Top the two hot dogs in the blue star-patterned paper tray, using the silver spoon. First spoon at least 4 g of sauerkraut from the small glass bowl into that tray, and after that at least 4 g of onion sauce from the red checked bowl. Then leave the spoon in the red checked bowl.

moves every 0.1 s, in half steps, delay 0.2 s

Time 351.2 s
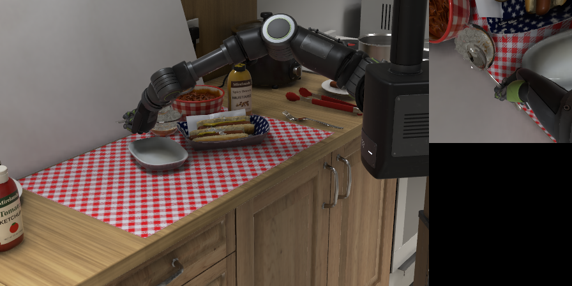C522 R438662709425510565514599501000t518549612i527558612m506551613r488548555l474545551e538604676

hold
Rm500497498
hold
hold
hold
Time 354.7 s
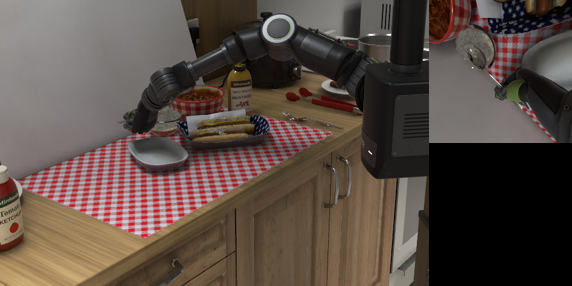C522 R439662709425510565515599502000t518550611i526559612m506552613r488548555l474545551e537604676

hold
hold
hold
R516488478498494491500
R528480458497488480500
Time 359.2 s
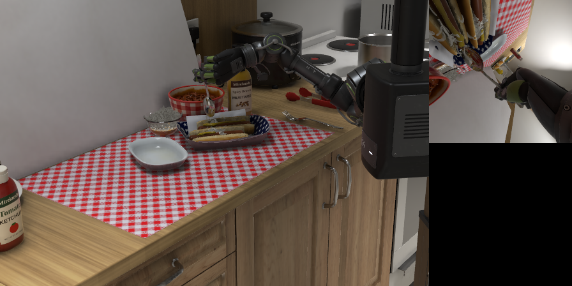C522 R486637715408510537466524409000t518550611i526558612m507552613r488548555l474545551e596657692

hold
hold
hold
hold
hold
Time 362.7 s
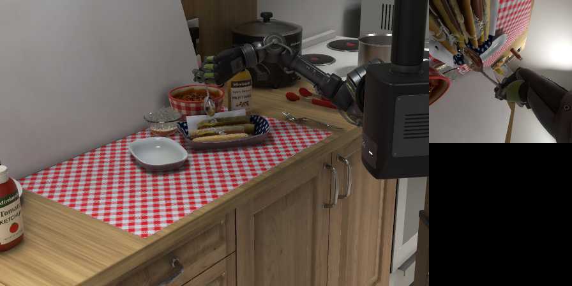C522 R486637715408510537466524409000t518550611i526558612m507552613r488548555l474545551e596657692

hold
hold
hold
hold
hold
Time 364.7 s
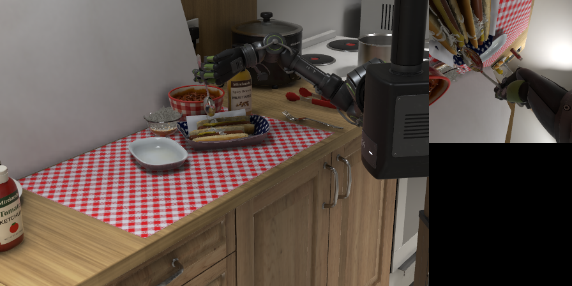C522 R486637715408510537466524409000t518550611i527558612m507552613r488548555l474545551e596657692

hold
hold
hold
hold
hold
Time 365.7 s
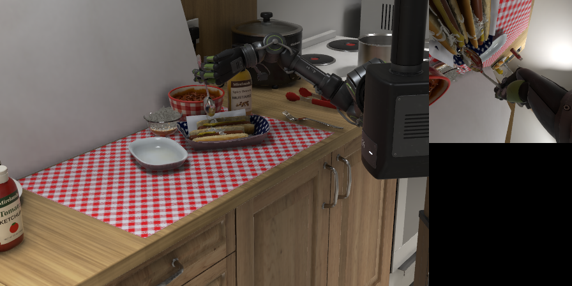C522 R486637715408510537466524409000t518550611i527558612m507552613r488548555l474545551e596657692

hold
Rt501513494
hold
hold
hold
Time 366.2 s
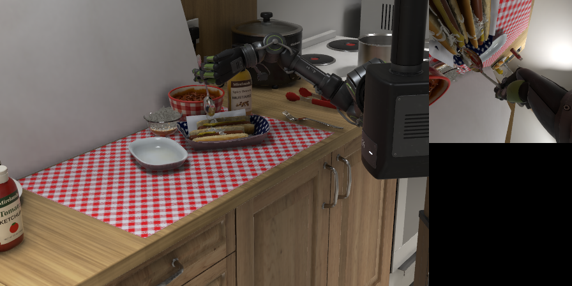C522 R486637715408510537466524409000t517551611i527558612m506552613r488548555l474545551e596657692

hold
hold
R467482503498502491500i497490496
R435468507495504484500
R419466512495506484500e446408547
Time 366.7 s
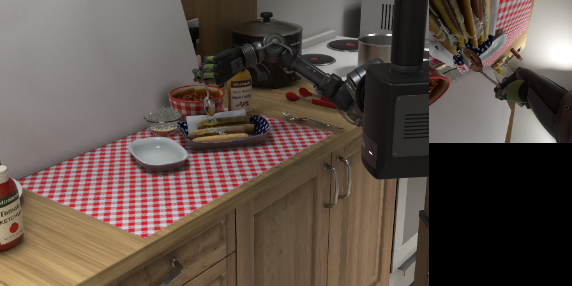C522 R485637715408511537466524409000t517551611i527558612m506553613r488548555l474545551e596657692

R419476512496506485500e447408536
R423488514497506492500e452422522
R425496518499508498500
R429506522500510500500
R431510525498512501500
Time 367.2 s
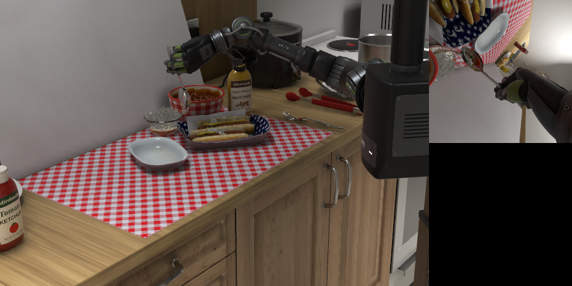C522 R465631719411522540465524409000t517551611i527558612m506553613r488548555l474545551e583637701

R441518525500512503500
R454526523500512503500
R475534517500510503500
R492538509500508503500
R502540503498504501500
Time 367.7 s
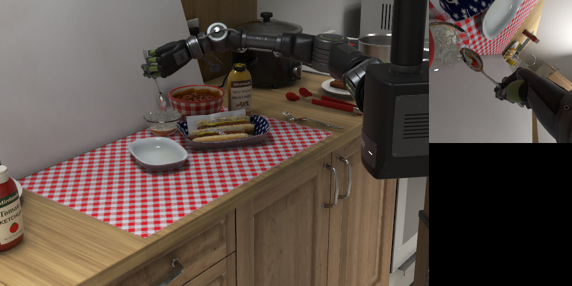C522 R450636726415522548456523413000t517551611i527558612m506553613r488548555l474545551e572621702

R504536499
R503530498
R502524496
R502522493m500497499
R500522490498500501500
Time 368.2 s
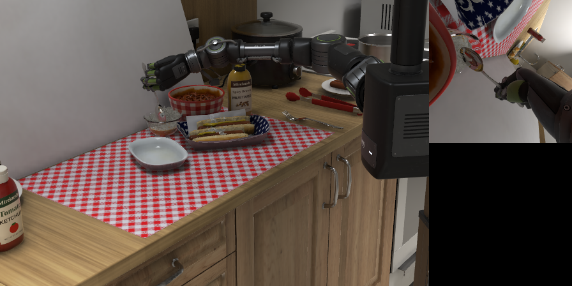C522 R450645727416522550454521414000t517551611i527558611m506553613r488548555l474545551e571621701

R497516482492502503500
R492510473486502505500
R491502472486504508500m500496498
R490500477489506509500t500512495i498492497
R489498483492506509500
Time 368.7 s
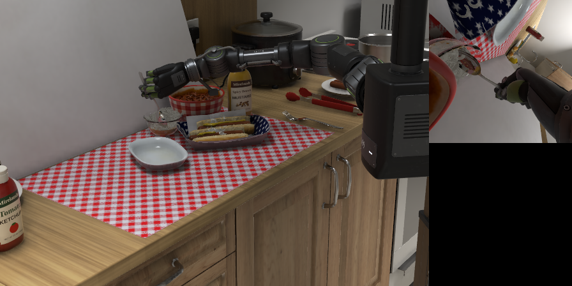C522 R448650723416523550452515413000t517551611i526557611m506554614r488548555l474545551e571622701

R487498487495506506500
R486496488498506504500
R486496488500506503500
R487498490500506503500
R488498494497508502500
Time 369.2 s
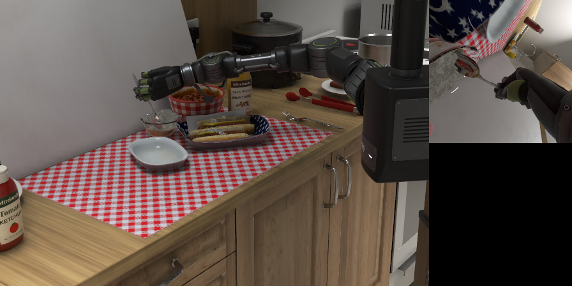C522 R445650720418521553447508416000t517551611i527557611m507555614r488548555l474545551e569624701

R486496495497508502500t501513493i497490496m499491497
R485496497498510501500
R483498498500510500500
R482496496501510502500
R482500496500510500500
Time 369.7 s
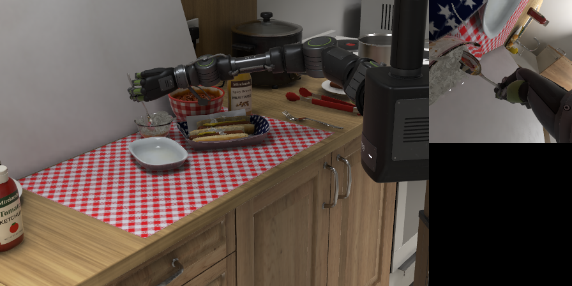C522 R441650720422521559441506420000t517551611i527557611m507554615r488548555l474545551e566623700

R486496498500510500500
R498490504504506499500
R511490511510502497500
R515492509t502514494
hold
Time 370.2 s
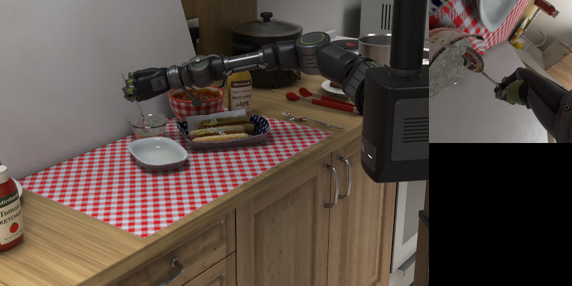C522 R438649721426520565436509424000t517550611i526557611m507553615r488548555l474545551e561620698

hold
hold
hold
hold
R503496498
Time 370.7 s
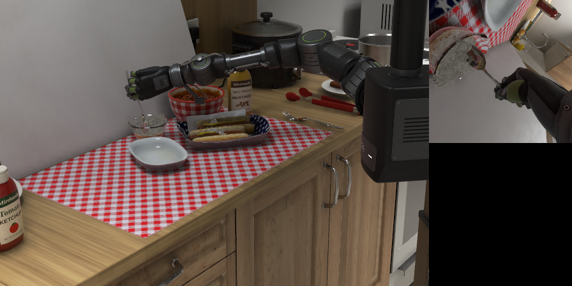C522 R439649722427519565436511424000t517550611i527557611m507553614r488548555l474545551e563619698

hold
R503496498500500500500
hold
hold
hold
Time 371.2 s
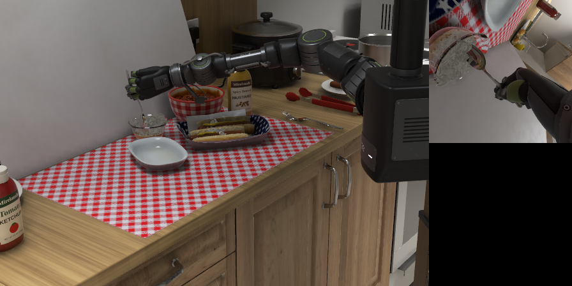C522 R439649722427520565436511424000t517550611i527557611m507553614r488548555l474545551e563618698

hold
hold
Rm499492496
hold
hold
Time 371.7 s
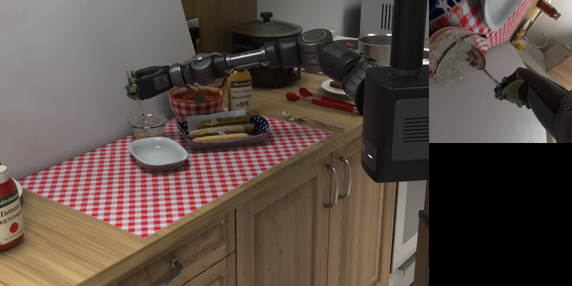C522 R439649722427520565436511424000t517550611i527557611m507553614r488548555l474545551e563618698

hold
hold
hold
hold
hold
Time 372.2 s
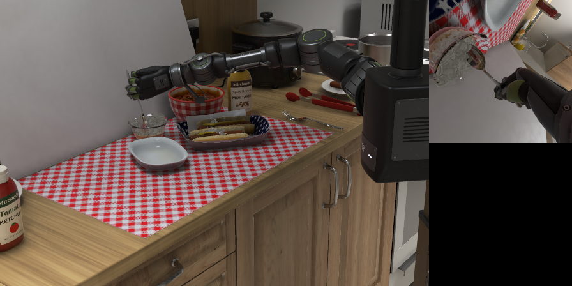C522 R439649722427520565436511424000t518550611i527557611m508552614r488548555l474545551e563618698

hold
hold
hold
hold
Ri498491497
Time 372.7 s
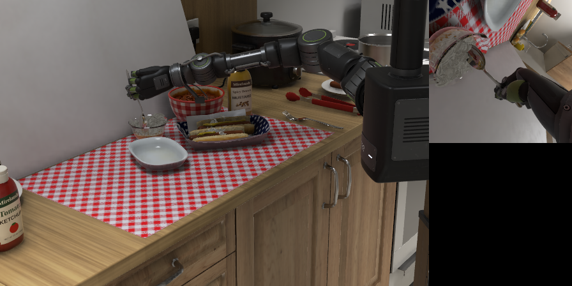C522 R439649722427520565436511424000t518550611i527557611m508552614r488548555l474545551e563618698

hold
hold
hold
hold
hold
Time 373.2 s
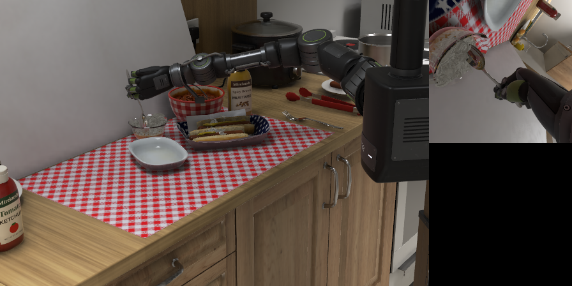C522 R439649722427520565436511424000t518550611i528557611m508552614r488548555l474545551e563618698

hold
hold
hold
hold
hold
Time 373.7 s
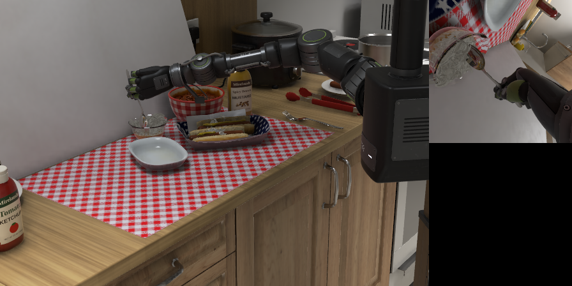C522 R439649722427520565436511424000t518550611i528557611m508552614r488548555l474545551e563618698

hold
hold
hold
hold
hold
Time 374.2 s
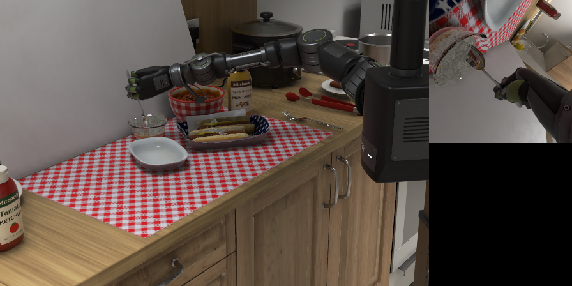C522 R439649722427520565436511424000t518550611i528557611m508552614r488548555l474545551e563618698

hold
hold
Rt502515493i496491497m498492496
hold
hold
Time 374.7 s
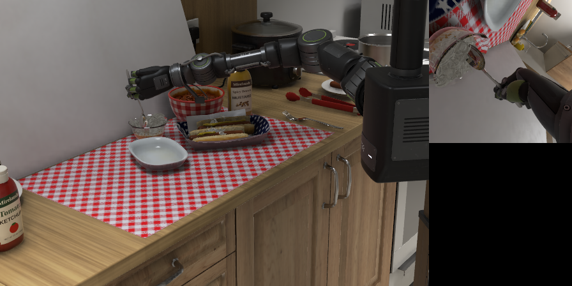C522 R439649722427520565436511424000t518550611i528557611m508552614r488548555l474545551e563618698

hold
hold
R511498494503498500500
R518498491503496500500
R521498488503494500500
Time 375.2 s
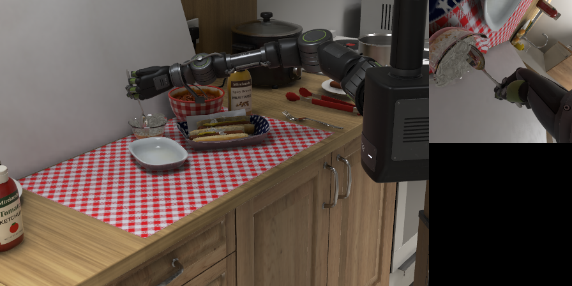C522 R439649722427519565436511424000t518550611i527558612m508552614r488548555l474545551e563618698

R520500487504494499500
R519502485504492499500
R517502482503492500500
R510502477502490499500
R503502475502490499500
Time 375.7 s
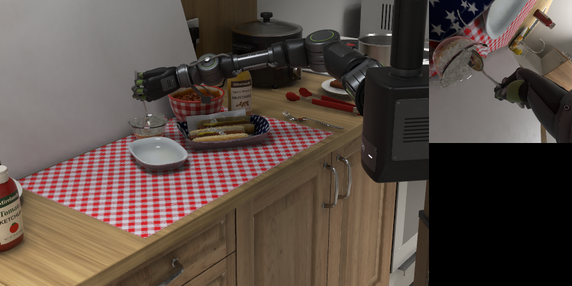C522 R444649719423517561440514421000t518550611i527558612m508551614r488548555l474545551e568619700

R500500474502490499500
R499500476500492500500
R499498476500492500500e500512503
R497500477500492500500e501512502
R497498477498492501500e497510502
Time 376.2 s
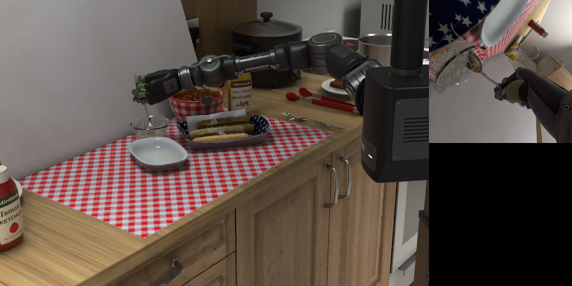C522 R444649713418517555447515417000t518549612i527557612m508551614r488548555l474545551e569621701

R496498478497490502500e496506501
R494496482498492501500e494502499
R491496489498492501500e490504497
R491494502500496500500e490502497
R494494512502498499500
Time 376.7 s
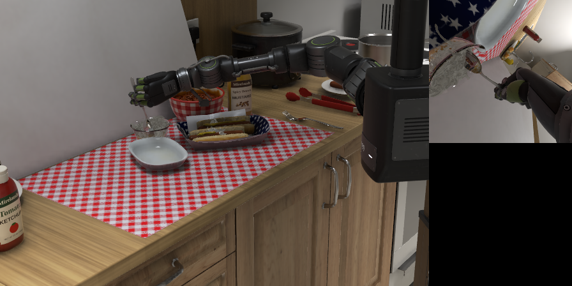C522 R442649709414517549453514413000t518549612i527557611m508552614r488548555l474545551e568623701

R499492511
hold
hold
hold
hold
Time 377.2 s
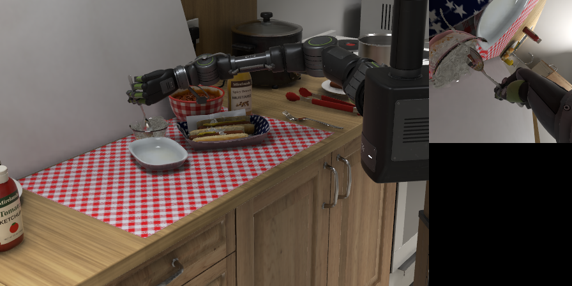C522 R441649711414518547455514412000t518549611i527557611m508551614r488548555l474545551e566623700

Rt501516493i498492497m498492496
hold
hold
hold
hold
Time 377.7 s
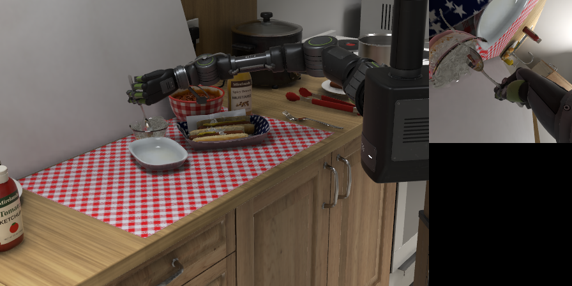C522 R441649711414518548454514412000t518549612i527557611m507551614r488548555l474545551e566623700

hold
hold
hold
hold
hold
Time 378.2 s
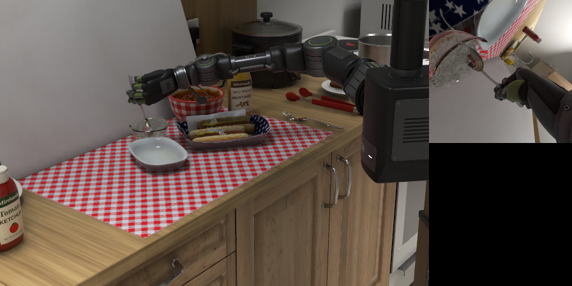C522 R441649711414518548454514412000t518549612i527557611m507551614r488548555l474545551e566623700

hold
hold
hold
hold
hold
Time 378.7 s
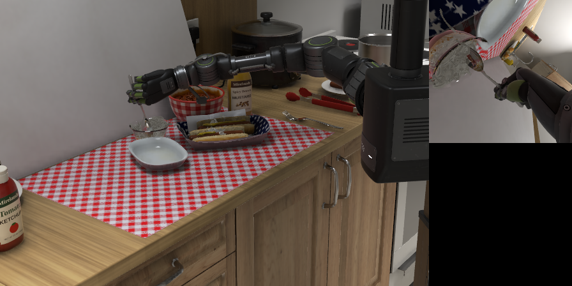C522 R441649711414518548454514412000t518549612i527557611m507551614r488548555l474545551e566623700

hold
hold
hold
hold
hold
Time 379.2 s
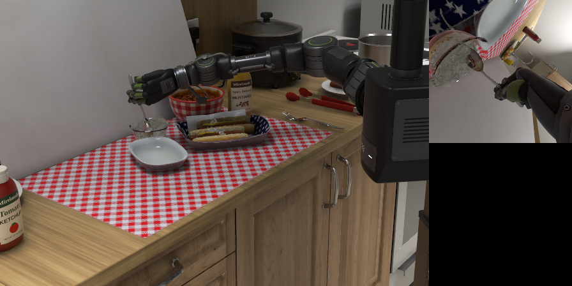C522 R441649711414518548454514412000t518549612i527557611m507551614r488548555l474545551e566623700

hold
hold
hold
hold
hold
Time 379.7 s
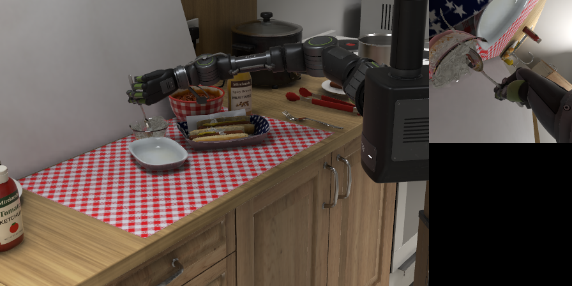C522 R441649711414517548454514412000t518549612i527557611m507551614r488548555l474545551e566623700

hold
hold
hold
hold
hold
